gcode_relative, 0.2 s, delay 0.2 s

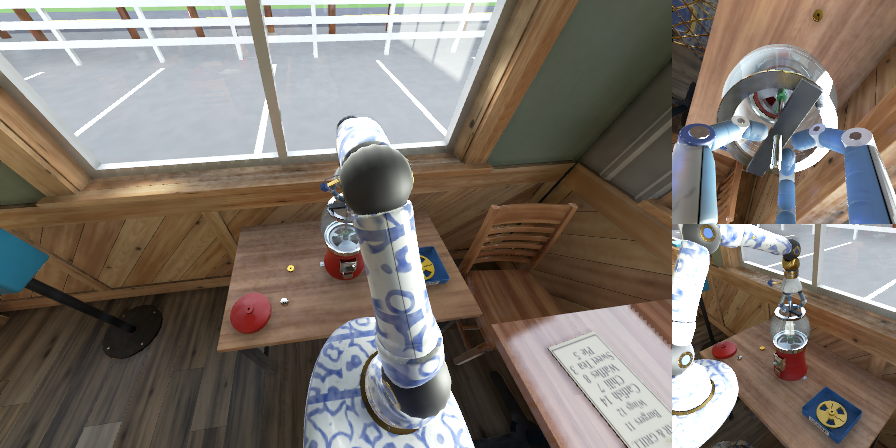R 564 37 359, 0 0 -100, 100 2 0, 24, tips 0 -28 133, 12 11 130, -12 11 130. Base. Head -7 49. Camera 18 142 883, 66 -8 -75, -12 -99 0

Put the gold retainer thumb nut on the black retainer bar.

G91 G1 X-0.7 Y6.5 Z25.0 A0.0 B-0.1 C2.5 S43.1
M100 (thumb) 0.0 2.4 0.0
M100 (middle) -1.0 0.1 0.2
